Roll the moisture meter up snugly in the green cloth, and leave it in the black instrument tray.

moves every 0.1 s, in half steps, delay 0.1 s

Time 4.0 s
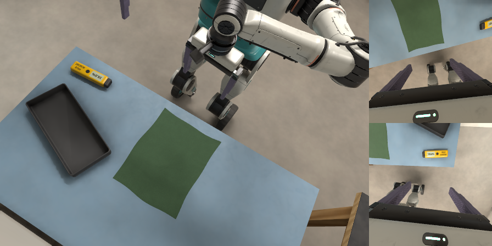C567 R460663417500600500421500562128e456608491 L535670354500600500421500562128e607612335

hold
B504500502
B516500507
B531500513
B544501518
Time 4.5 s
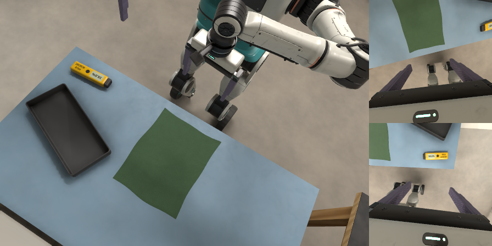C567 R458662412500600499420500561128e454608488 L534669350500600500420500561128e607612333

B553501522
R500500497 B557501524
B555501523
B549501521
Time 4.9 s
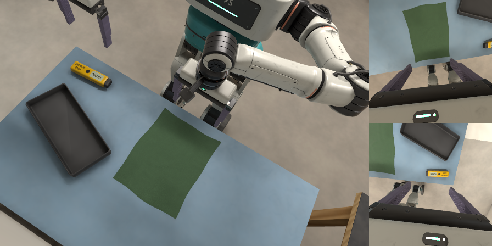C567 R447663384500600500417500555128e439608462 L527670327500600500416500555128e601612317

B539501517
B526501511
R501498504 B511500505
hold
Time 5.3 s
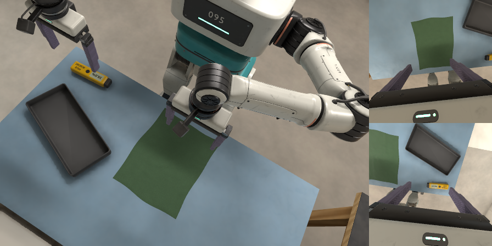C567 R441663365500600500414500551128e428608439 L523670312500600500414500551128e598612304

hold
hold
hold
hold
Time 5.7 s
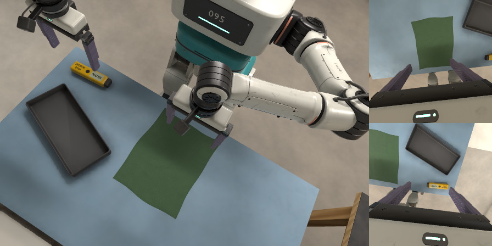C567 R441663366500600500414500551128e428608439 L524670313500600500414500551128e598612304

hold
R494532534500516500483 L534518484500500500483
R489566567500532500465 L568536469500500500466
R488580573500536500500 L582540464
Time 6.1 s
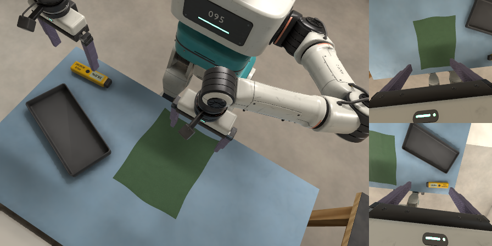C567 R440668371500600500419500558128e427610442 L529673310500600500414500551126e601613303

R489582564500536500460 L581540465500500500462
R491588555500536500460 L580540464
R492590546500536500471 L580540464500500497483e580528511
R493592538502536499500 L581540463e577526516
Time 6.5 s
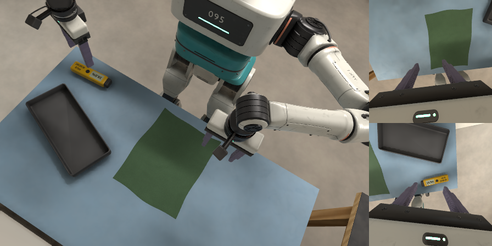C567 R438687385500600499438500579077e425624458 L547681303499600500414499551067e620621303

R496594529502536499500 L580540464500500500483e573526522
R497600518501538502500 L580542464
R499594511501542502500 L580540464499500498483
R500558506500566500500 L580540464
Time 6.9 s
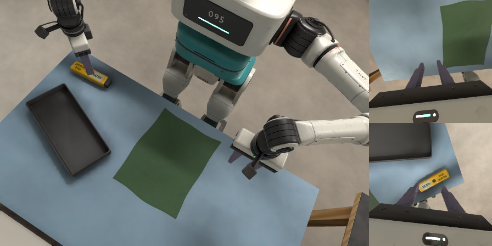C567 R437708390500600501464499593075e426633464 L565690295499600500414499551033e637627308

R498518501498592501500 L574538466
R500500500498604501500 L546522480
R500498500500598500500 L515506493
R497500500500562500500
